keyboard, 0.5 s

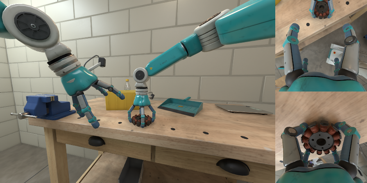R 20 190 427, 0 100 -1, 3 -1 -100, 89, tips 0 -51 123, 51 0 123, 0 51 123, -51 0 123. L -116 79 286, 39 82 42, 91 -41 -5, 126, tips 0 73 123, 73 0 123, 0 -73 123, -73 0 123. Camera 202, 0 12 99, 100 0 0

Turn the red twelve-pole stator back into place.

R> r16 e5 x15
